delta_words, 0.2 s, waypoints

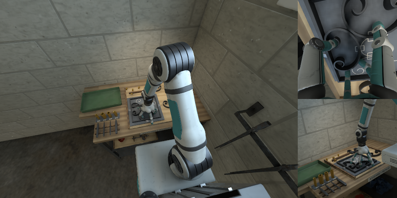R -7 809 458, -1 100 0, 78 1 63, 83, tips 0 -53 146, 94 -31 143, 24 34 147, -31 45 147, -89 -29 145. Base. Camera 854, 0 80 60, 100 0 0

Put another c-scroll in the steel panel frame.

R right 0 open 14t500496500i510497493m507509500r497504500l487496492
